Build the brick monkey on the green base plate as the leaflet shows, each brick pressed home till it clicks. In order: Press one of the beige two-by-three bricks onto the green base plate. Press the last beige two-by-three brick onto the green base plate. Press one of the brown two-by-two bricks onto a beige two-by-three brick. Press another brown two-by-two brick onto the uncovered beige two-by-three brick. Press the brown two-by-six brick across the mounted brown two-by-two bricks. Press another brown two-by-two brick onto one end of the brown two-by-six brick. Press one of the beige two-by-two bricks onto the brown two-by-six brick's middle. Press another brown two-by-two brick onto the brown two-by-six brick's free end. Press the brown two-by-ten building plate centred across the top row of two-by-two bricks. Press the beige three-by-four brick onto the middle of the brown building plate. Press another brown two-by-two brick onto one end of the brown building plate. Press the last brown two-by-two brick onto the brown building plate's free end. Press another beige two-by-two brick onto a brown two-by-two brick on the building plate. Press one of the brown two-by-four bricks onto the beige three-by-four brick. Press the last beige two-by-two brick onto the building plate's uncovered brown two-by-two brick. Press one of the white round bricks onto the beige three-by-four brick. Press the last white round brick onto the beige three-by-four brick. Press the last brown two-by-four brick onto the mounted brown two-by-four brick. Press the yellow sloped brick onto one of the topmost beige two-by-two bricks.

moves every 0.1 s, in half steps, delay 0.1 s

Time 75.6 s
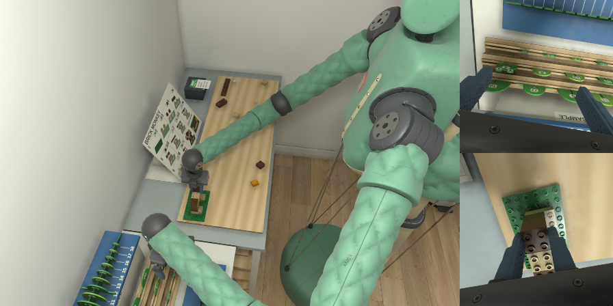C550 R460818463500600500599500487030e557761545 L446775366500600500477500403110e542705285

R502504501
R502498501500500500511
hold
hold
R505496503
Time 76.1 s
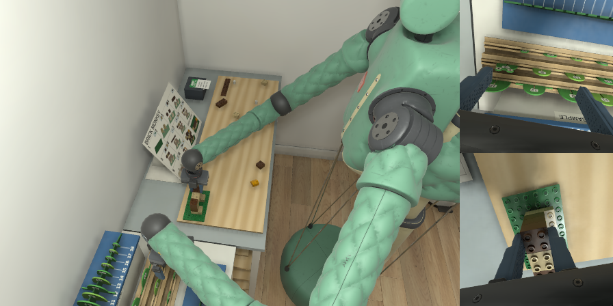C550 R460818463500600500599500487041e558761545 L445775366500600500477500403110e542705284

R505490503
R503466505
R503442512500500500490
R506430542
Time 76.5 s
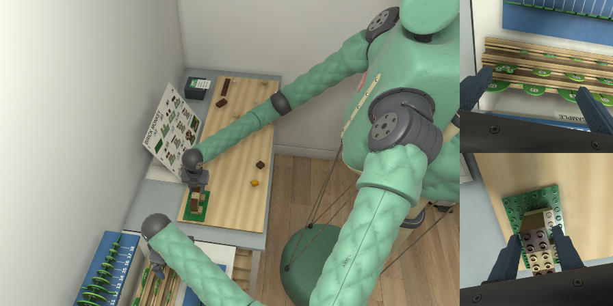C550 R460814464500600500599501487041e557760547 L446775366500600500477500403110e542705284

R512440573
R517462601500502500500
R519484611
R520498613
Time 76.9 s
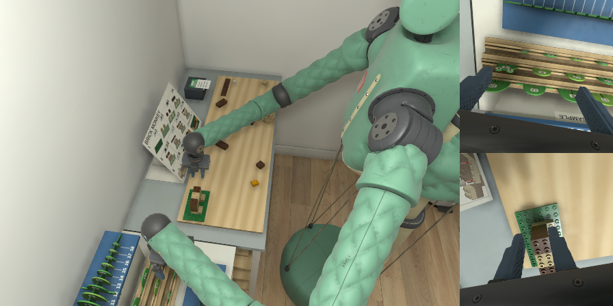C550 R462804480499600500599501486031e563758561 L446775366500600500477500403110e542705284

R518502615
R518504615
R518506613500502498500
R516504614
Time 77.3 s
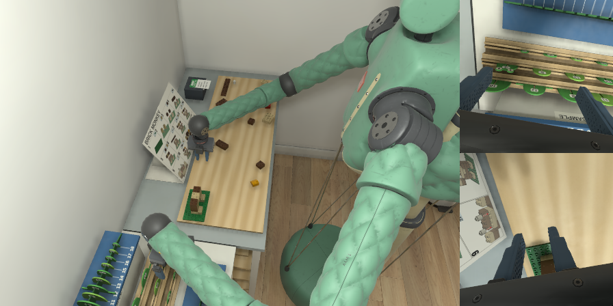C550 R466805503500600500599500486031e572755577 L446775366500600500477500403110e542705284

R517506617
R519508617
R521508616
R518506615
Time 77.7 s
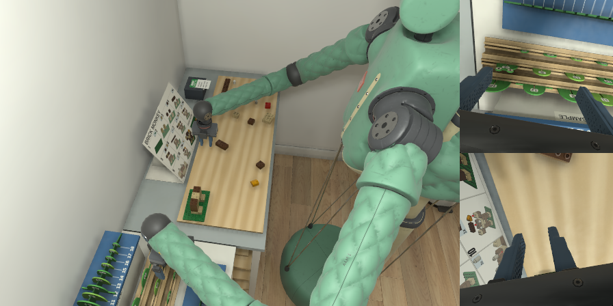C550 R469807527500600500599500485031e582751591 L446775366500600500477500403110e542705284

R518506615
R519506617500502502500
R520508614
R518506615
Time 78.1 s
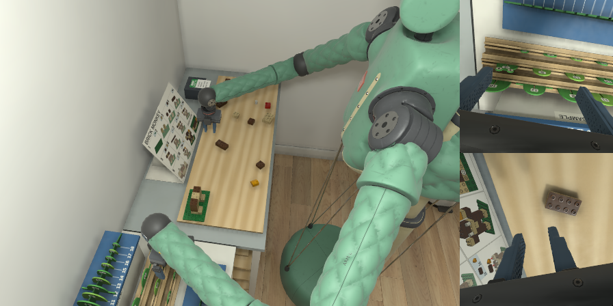C550 R473809551500600500599500485031e591745602 L446775366500600500477500403110e542705284

R518506613
R518506615
R518506615500502500500
R518506615
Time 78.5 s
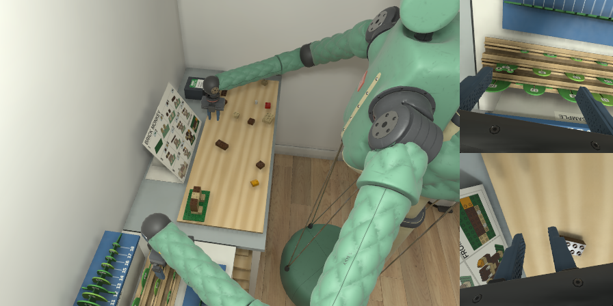C550 R477811575500600500599500484031e599739611 L446775366500600500477500403110e542705284

R518508615
R518506613
R519506617
R519508611500502500500
